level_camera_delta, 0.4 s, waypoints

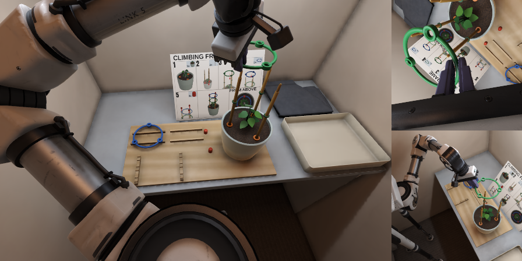R 103 230 384, 27 88 40, -49 48 -73, 8. Camera 1462, 0 78 62, 100 0 0

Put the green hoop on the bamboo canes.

R534509497500502500492
